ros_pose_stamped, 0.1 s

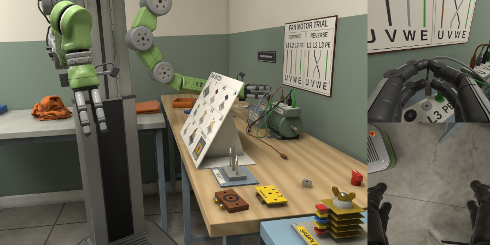R 554 -259 195, 8 6 -100, 98 -20 7, 126, tips 18 -74 147, 18 74 147, -18 74 147, -18 -74 147. L 338 615 158, 87 50 0, 50 -87 0, 0, tips 18 3 147, 18 -6 147, -18 -11 146, -18 10 145. Base. Camera 1324 -476 381, -82 52 -24, 55 84 -4
right_pose: {position: {x: 0.5541, y: -0.2590, z: 0.1949}, orientation: {x: 0.772, y: 0.634, z: 0.050, w: 0.004}}
right_gripper: {position: 0.1261}
right_thumb: {thumb_x: 0.0184, thumb_y: -0.0739, thumb_z: 0.1467}
right_index: {index_x: 0.0184, index_y: 0.0737, index_z: 0.1467}
right_middle: {middle_x: -0.0184, middle_y: 0.0737, middle_z: 0.1467}
right_ring: {ring_x: -0.0184, ring_y: -0.0737, ring_z: 0.1467}
left_pose: {position: {x: 0.3382, y: 0.6152, z: 0.1575}, orientation: {x: -0.683, y: -0.184, z: -0.683, w: 0.182}}
left_gripper: {position: 0.0000}
left_thumb: {thumb_x: 0.0179, thumb_y: 0.0026, thumb_z: 0.1466}
left_index: {index_x: 0.0184, index_y: -0.0060, index_z: 0.1471}
left_middle: {middle_x: -0.0184, middle_y: -0.0106, middle_z: 0.1456}
left_ring: {ring_x: -0.0184, ring_y: 0.0100, ring_z: 0.1452}
base: {forward: 0.0000, left: 0.0000, turn_left: 0.000}

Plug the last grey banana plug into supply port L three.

right_pose: {position: {x: 0.5542, y: -0.2590, z: 0.1948}, orientation: {x: 0.772, y: 0.634, z: 0.050, w: 0.004}}
right_ring: {ring_x: -0.0184, ring_y: -0.0736, ring_z: 0.1467}
left_pose: {position: {x: 0.3373, y: 0.6155, z: 0.1562}, orientation: {x: -0.684, y: -0.181, z: -0.683, w: 0.182}}
left_thumb: {thumb_x: 0.0182, thumb_y: -0.0362, thumb_z: 0.1141}
left_index: {index_x: 0.0184, index_y: 0.0450, index_z: 0.0974}
left_middle: {middle_x: -0.0184, middle_y: 0.0389, middle_z: 0.1020}
left_ring: {ring_x: -0.0184, ring_y: -0.0386, ring_z: 0.1028}
